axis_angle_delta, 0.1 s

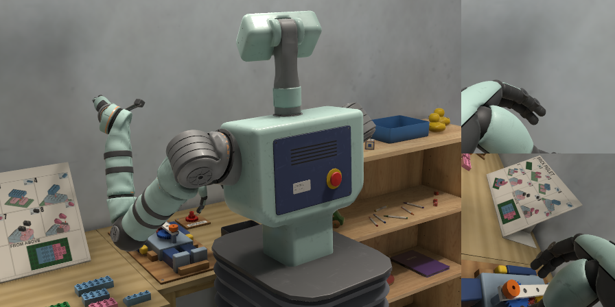R 347 84 169, 19 17 -97, 72 65 26, 46, tips 13 10 105, 20 69 106, 5 68 105. L 564 204 426, 70 -60 -40, -70 -45 -55, 46, tips 13 -10 105, 20 -69 106, 5 -68 105. Base. Camera -1024 862 754, 80 -54 -27, -56 -83 -2

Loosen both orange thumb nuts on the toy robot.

right position: 0.0 -0.1 0.0; rotation: 0.80 -0.34 -0.49 0.1; gripper: 3.7; thumb: 0.0 0.8 -0.1; index: 0.0 -0.6 -0.1; middle: 0.0 -0.4 -0.1
left position: -0.1 -0.5 -2.1; rotation: 0.63 -0.01 -0.78 9.6; gripper: 3.8; thumb: 0.0 -0.8 -0.1; index: 0.0 0.5 -0.1; middle: 0.0 0.4 -0.1
base: 0.0 0.0 0.0
